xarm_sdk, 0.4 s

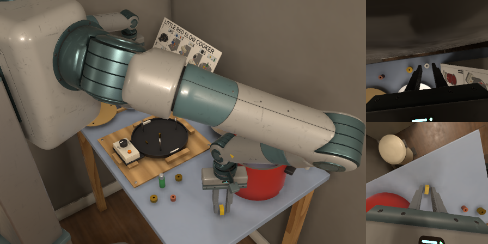R 323 -349 22, 0 0 -100, -62 79 0, 27. L 746 414 63, 4 13 -99, 95 -33 0, 33. Base. Camera -306 -674 961, 62 46 -64, 58 -81 -2
right.set_servo_cartesian([323.3, -348.5, 21.7, 180.0, -0.2, -141.8])
right.set_gripper_position(177)
left.set_servo_cartesian([746.2, 413.9, 62.7, -179.9, -8.1, 70.9])
left.set_gripper_position(222)
base.move(0.0, 0.0, 0.0)

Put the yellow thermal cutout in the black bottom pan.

right.set_servo_cartesian([323.2, -349.1, 20.8, 180.0, -0.2, -141.8])
right.set_gripper_position(0)
left.set_servo_cartesian([746.1, 413.8, 62.8, -179.9, -8.0, 70.9])
